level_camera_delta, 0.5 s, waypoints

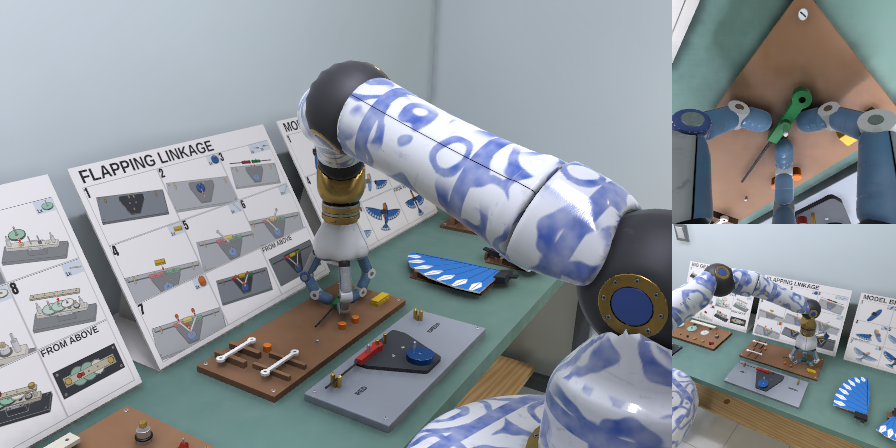R 9 475 1005, 0 100 0, 93 0 -37, 26, tips 0 -21 133, 18 11 132, -18 10 132. Base. Camera 485, 0 32 95, 100 -1 0

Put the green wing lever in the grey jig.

R500501500500500500490t500505500i496498500m504498500
